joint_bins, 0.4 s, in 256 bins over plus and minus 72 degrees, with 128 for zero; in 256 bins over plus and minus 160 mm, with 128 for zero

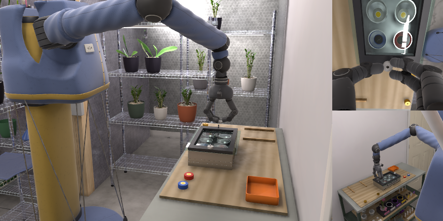R joints 102 24 -116 94 -69 9 -15, 808 -98 125, 0 0 -100, -99 10 0, 12, tips 0 -20 158, 15 14 160, -15 15 161. Torso joints 752. Base. Camera 870 -1510 551, -21 94 -26, 98 22 -1

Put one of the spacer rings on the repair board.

123 124 133 106 122 131 174 0 128 130 128 128 127 128 128 128 128 127 128 128 128
